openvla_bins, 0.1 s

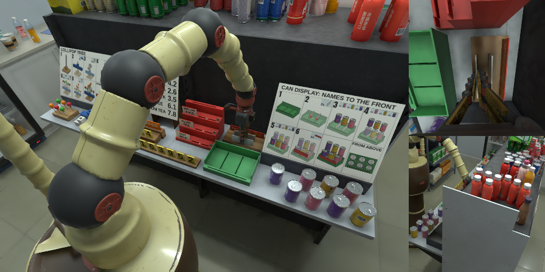R 186 11 1113, 7 72 69, 43 -64 63, 2. Base. Camera 1702, -6 -72 -69

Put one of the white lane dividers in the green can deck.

128 126 126 128 128 128 0 128 128 128
